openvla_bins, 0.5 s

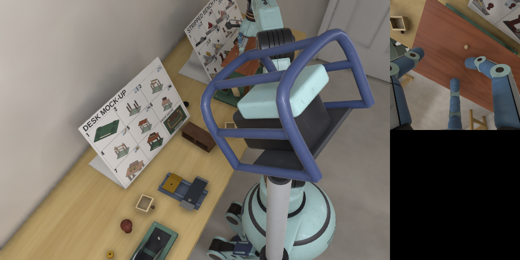R 210 -320 1414, -6 69 72, 46 -62 63, 62, tips 0 -62 146, 24 14 147, -24 13 147. Base. Camera 1167, 1 -59 -80

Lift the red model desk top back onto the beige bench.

128 128 128 128 128 128 86 128 128 128 122 125 128 134 125 128 128 128 128
